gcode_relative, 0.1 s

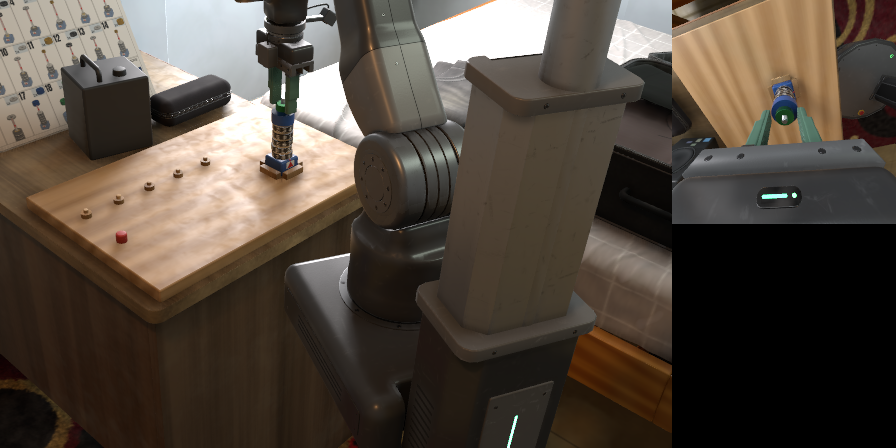R 564 -10 162, 0 0 -100, -97 -26 0, 37. Base. Camera -689 450 797, 75 -35 -55, -38 -92 6

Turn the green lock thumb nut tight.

G91 G1 X-0.3 Y-0.8 Z0.5 A0.1 B-0.1 C11.0 S37.3
